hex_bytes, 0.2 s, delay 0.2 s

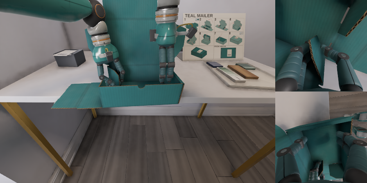R 91 156 356, 8 100 0, -7 1 -100, 79, tips 0 -47 145, 12 47 146, -12 51 147. L -96 221 390, 16 98 -7, -92 12 -38, 0, tips 0 5 144, 12 -14 148, -12 -6 146. Base. Head 0 34. Camera 241, 0 56 83, 100 0 0

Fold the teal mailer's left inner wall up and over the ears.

7FB80294780080080077380082A8008007DC8008007DA7FF800800800800800800FFF800800800800800800800800800800800800800800
